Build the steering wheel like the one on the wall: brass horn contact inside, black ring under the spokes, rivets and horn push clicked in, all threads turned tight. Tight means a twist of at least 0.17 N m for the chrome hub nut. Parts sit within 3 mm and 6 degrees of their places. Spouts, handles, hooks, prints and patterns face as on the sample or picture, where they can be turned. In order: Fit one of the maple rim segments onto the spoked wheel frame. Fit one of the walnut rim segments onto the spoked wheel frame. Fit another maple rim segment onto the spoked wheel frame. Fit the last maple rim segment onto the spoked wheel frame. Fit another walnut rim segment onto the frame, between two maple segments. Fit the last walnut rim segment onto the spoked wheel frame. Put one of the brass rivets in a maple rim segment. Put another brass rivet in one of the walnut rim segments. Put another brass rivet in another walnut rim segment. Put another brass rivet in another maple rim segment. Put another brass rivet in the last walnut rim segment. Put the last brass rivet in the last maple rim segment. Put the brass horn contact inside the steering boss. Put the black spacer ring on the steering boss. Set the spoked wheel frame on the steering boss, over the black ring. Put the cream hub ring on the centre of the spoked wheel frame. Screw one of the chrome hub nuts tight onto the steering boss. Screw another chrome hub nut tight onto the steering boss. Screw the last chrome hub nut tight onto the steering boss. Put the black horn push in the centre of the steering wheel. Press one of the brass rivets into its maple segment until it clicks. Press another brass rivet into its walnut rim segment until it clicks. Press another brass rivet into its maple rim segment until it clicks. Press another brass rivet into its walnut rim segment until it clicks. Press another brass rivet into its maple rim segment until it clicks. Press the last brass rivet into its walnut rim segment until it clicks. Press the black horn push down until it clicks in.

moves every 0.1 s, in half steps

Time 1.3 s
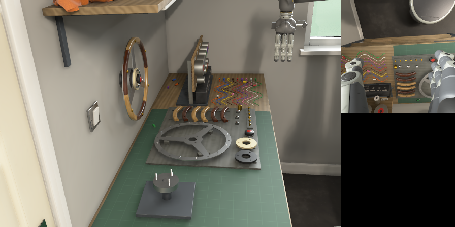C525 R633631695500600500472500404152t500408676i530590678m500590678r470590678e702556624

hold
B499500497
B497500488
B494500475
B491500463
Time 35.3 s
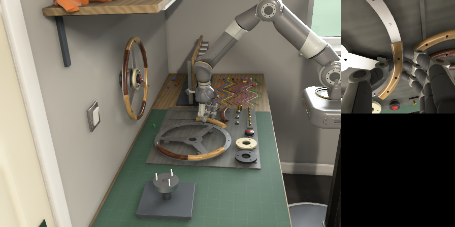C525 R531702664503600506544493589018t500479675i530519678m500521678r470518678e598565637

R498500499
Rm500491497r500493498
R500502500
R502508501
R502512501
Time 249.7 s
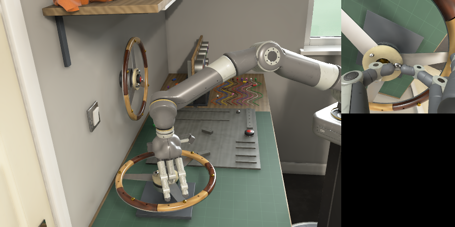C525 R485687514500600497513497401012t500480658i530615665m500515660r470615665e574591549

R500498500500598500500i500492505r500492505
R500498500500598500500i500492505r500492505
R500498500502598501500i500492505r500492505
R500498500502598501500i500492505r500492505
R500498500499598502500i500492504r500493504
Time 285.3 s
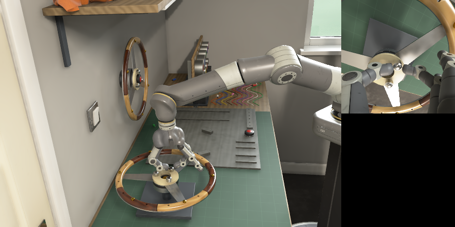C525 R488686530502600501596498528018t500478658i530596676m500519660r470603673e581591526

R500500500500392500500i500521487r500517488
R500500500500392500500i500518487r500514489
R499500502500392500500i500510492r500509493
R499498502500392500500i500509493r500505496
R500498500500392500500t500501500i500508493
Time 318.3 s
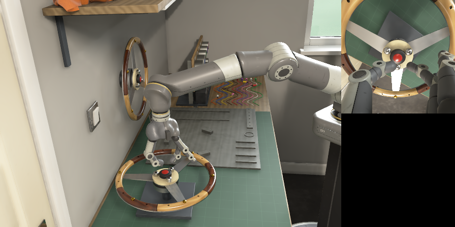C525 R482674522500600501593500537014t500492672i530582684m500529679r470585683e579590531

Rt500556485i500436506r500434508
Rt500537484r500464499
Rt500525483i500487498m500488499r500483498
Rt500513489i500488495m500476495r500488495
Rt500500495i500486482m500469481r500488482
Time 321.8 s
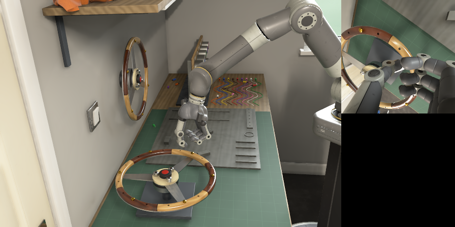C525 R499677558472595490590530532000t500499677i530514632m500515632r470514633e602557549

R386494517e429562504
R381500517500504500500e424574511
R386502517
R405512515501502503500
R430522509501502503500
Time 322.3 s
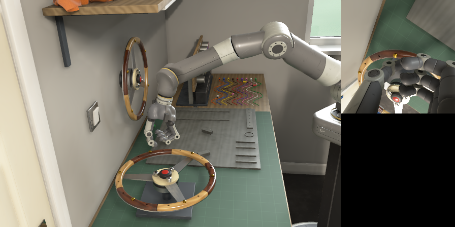C525 R470678562473596491591529530000t500500676i530514632m500515632r470514633e582577551

R463524504
R488526501498502504500
R500524500
R504528502t500499501
R502530501
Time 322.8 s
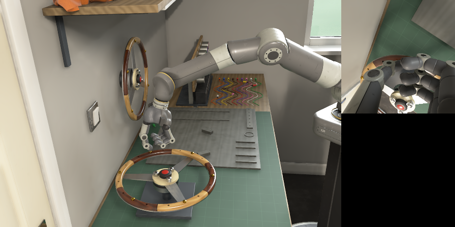C525 R466682562470595491591531528000t500501675i530514632m500515632r470514633e578583552

hold
R504528502t500499502
hold
R504524502t500498503
R504508502
R499488497
R480476473498502504500t500498502
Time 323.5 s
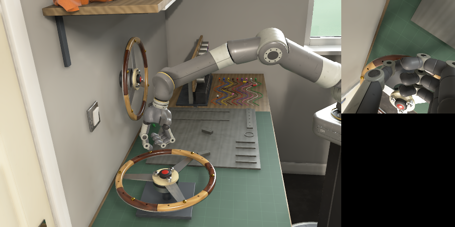C525 R466681562471595491591530528000t500500677i530514632m500515632r470514633e578583551

R459468445497504512500t500500501
R445478421497508516500t500501499
R435492407496510518500
R430504405495508520500
R432506410497508521500
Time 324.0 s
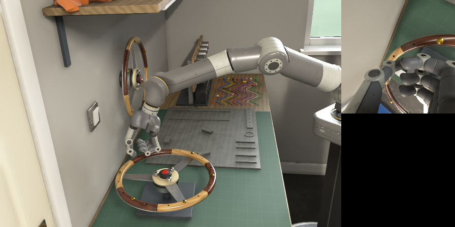C525 R450676541458590490588544521000t500500676i530514632m500515632r470514633e576590543

R447514426496508518500
R462522444496504514500
R479526475498502508500
R493528492
R498526499
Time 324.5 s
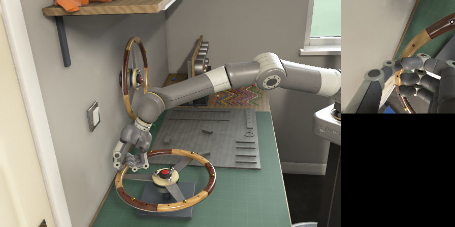C525 R441681529449585490584552517000t500500676i530514632m500515632r470514633e573600537

R502528501
R500530500
hold
hold
R502506501
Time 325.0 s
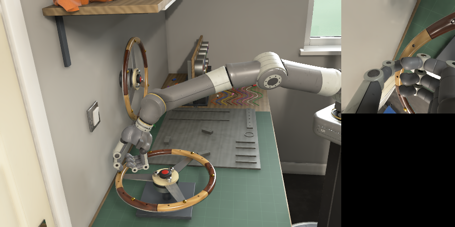C525 R441682529447584490583554517000t500500676i530514632m500515632r470514633e573600537

R503488495
R511472468502490496500t500501500
R525464439502480496500
R537476413501472494500
R540494397502468492500
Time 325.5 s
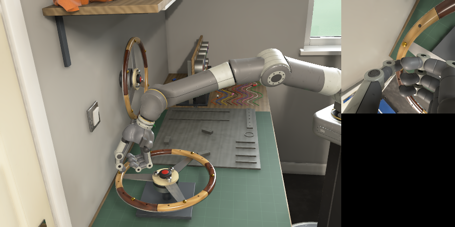C525 R446676517453587484582550528000t500500676i530514632m500515632r470514633e575596534

R539500390503466493500
R540504393503466493500
R535512412503472493500
R523522438503480495500
R512526466
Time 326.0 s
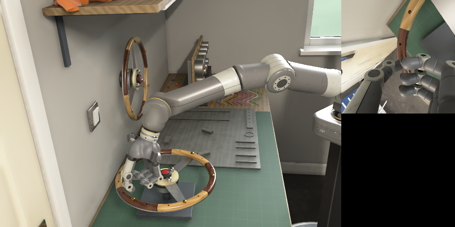C525 R456679491464590475574544552000t500500676i530514632m500515632r470514633e576600528

R504528491500496500500
R502526501
R501530503
R499530502
hold
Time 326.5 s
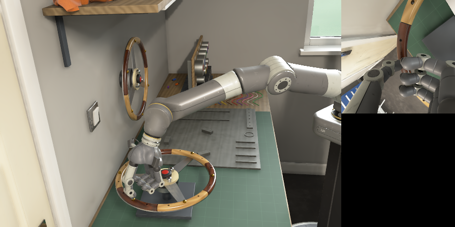C525 R456682489463589474572545553000t500500676i530514632m500515632r470514633e576600527

hold
R499508502
R505488503
R532474498503498495500
R567464490503496493500e539424492
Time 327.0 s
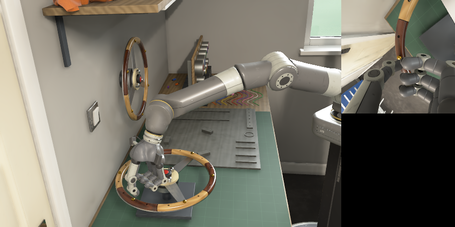C525 R461678489466591475573542554000t500500676i530514632m500515632r470514633e578596527

R596474484506494492500
R611490482509492491500
R616500480510492489500
R612504482508492488500
R595512487507494490500
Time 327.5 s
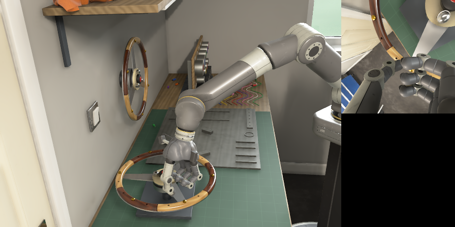C525 R491677484475594478571533562000t500500676i530514632m500515632r470514633e595574522

R569522490505494494500
R538528494504496495500
R512528499
R499528502
R499530502
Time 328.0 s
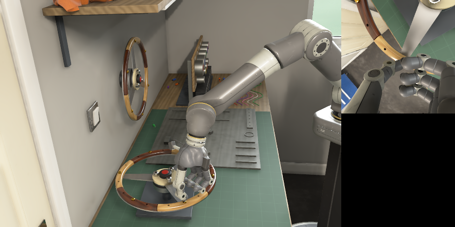C525 R498681483477595480571531564000t500501675i530514632m500515632r470514633e599571520

R499530502t500499501
hold
hold
R501508503
R506488507t500498503
R521474530501504498500t500498502
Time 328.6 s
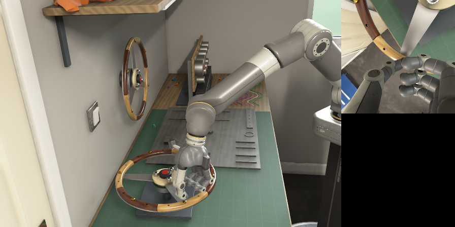C525 R499680484478595480571530564000t500499677i530514632m500515632r470514633e599570520

R542466555500506500500t500500501
R561476577500508500500t500501499
R571492589500508500500
R574502592501508498500
R572504592501510498500e542454551
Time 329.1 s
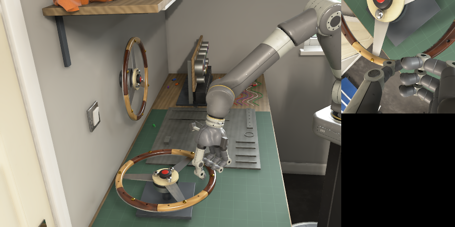C525 R517676507476595482576530558000t500500676i530514632m500515632r470514633e612555531

R559512577501508498500
R544520556501506498500
R523528526
R507530508
R500528500
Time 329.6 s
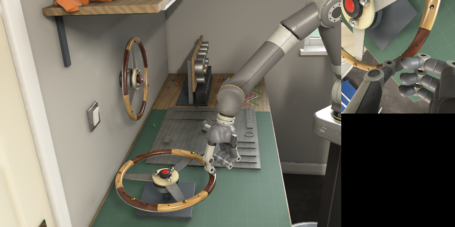C525 R525681516475595482578531555000t500501675i530514632m500515632r470514633e616550538

R501530503
R501530503
hold
Rt500499502
hold
R502524501t500499503
R501506503
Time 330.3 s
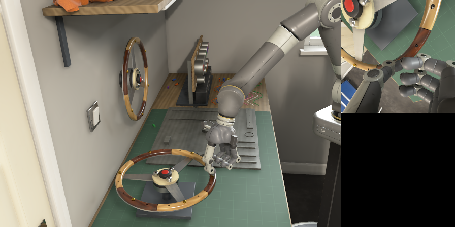C525 R525682516475595483578531555000t500501675i530514632m500515632r470514633e615551538

R496486503t500498503
R469472505501502498500t500498503
R437464508500504500500t500500501
R407478514500506500500t500501499
R386492517500508500500
